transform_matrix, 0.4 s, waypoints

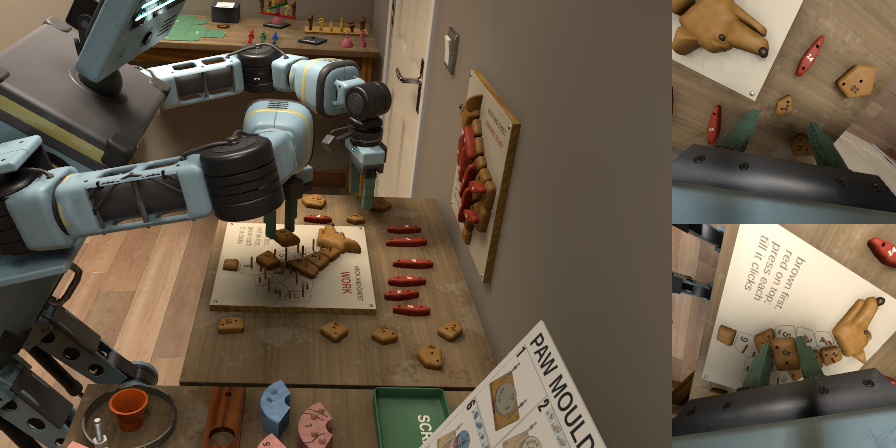R 435 5 73, 0 0 -100, 78 63 0, 34. L 599 180 63, 0 0 -100, -28 96 0, 69. Camera 465 -1131 695, 6 88 -47, 100 -4 6
right matrix: -0.632 0.775 -0.004 0.435 0.775 0.632 0.004 0.005 0.006 0.000 -1.000 0.073; gripper: 0.034
left matrix: -0.960 -0.279 -0.001 0.599 -0.279 0.960 -0.002 0.180 0.002 -0.002 -1.000 0.063; gripper: 0.069

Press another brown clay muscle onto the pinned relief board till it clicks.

right matrix: -0.629 0.777 -0.004 0.434 0.777 0.629 0.006 0.008 0.007 0.001 -1.000 0.067; gripper: 0.000
left matrix: -0.960 -0.279 -0.001 0.599 -0.279 0.960 -0.002 0.180 0.001 -0.002 -1.000 0.063
